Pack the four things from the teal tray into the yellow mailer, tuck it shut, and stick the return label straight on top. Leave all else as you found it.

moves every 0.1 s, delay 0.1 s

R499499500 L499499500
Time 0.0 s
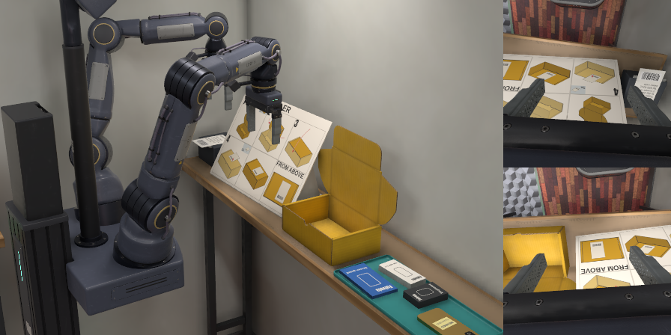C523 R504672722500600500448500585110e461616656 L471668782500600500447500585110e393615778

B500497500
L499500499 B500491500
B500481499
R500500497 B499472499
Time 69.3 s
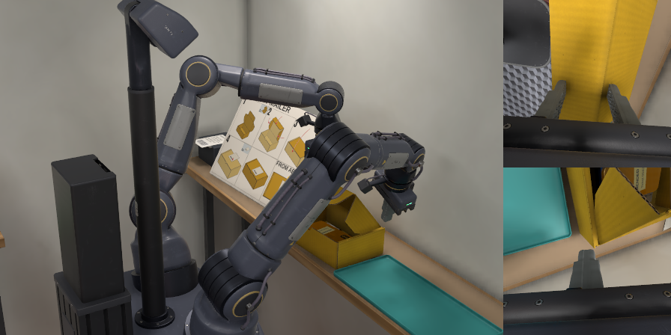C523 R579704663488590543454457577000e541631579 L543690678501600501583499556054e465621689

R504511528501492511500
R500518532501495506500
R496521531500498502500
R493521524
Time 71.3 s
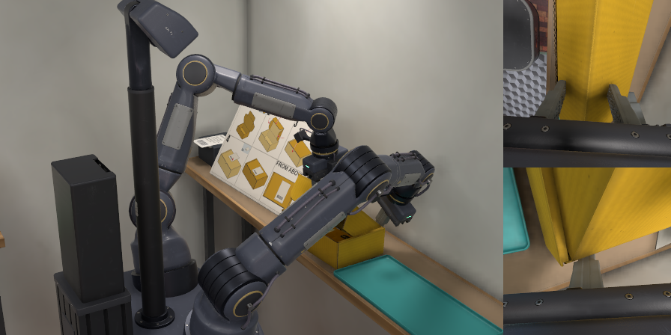C523 R576720683472587542452450572000e551646596 L545701679514599510582483555054e463620688

L500513501506500491500
L498513500507500490500
L497513499507500489500
L496512498506500491500
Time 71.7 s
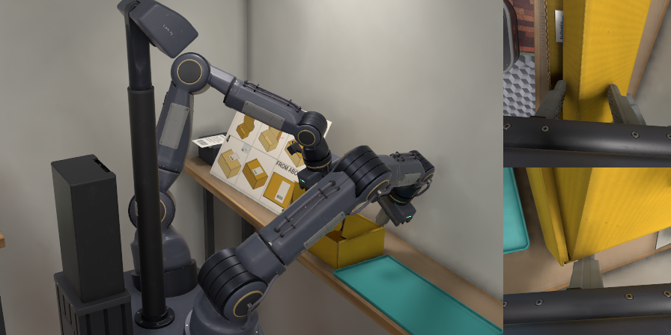C523 R576720683472587542452450572000e551646596 L545706679528594519578467552054e459618686

L495510497504500494500
L495507497500500500500
L496504498495500507500
L496503498492500513500
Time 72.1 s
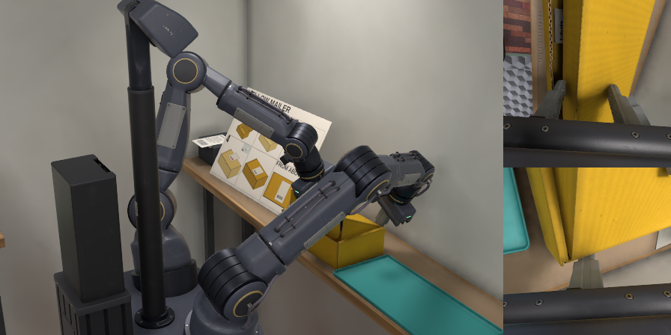C523 R576720683472587542452450572000e551646596 L543709678529594519578466552055e459618686

L495504498490500516500
L495506497489500517500
L495507497489500516500
L496510498489500516500
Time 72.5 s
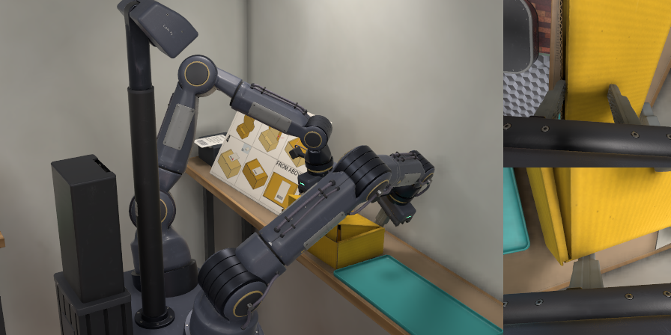C523 R576720683472587542452450572000e551646596 L542710677508600505583491555055e466622689

L497512498490500515500
L498514499492500512500
L498514499495500508500
L498510499
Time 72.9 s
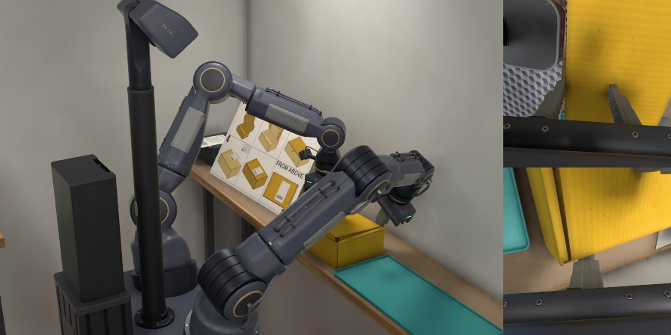C523 R576720683472587542452450572000e551646596 L541715677492600495583509555054e474627692

hold
hold
R503491496 L499491500
R507482492500500500525 L499481501499500500476
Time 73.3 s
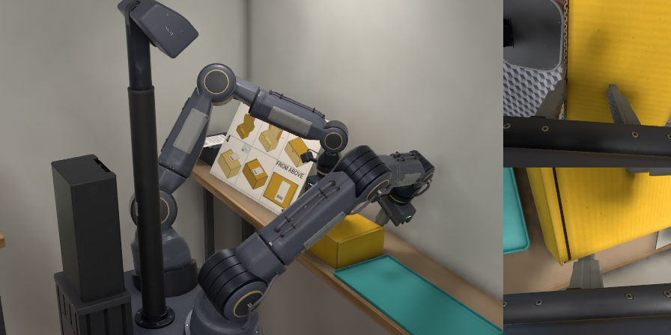C523 R577719682472587542452450572000e551646595 L541714677491599495583511555054e474627692

R509474489499500498500 L496476503503500495500
R510472487497501496500 L490480505506500491500
R508473487495501492500 L485485505508500487500
R506478489492501488500 L484491506510500485500
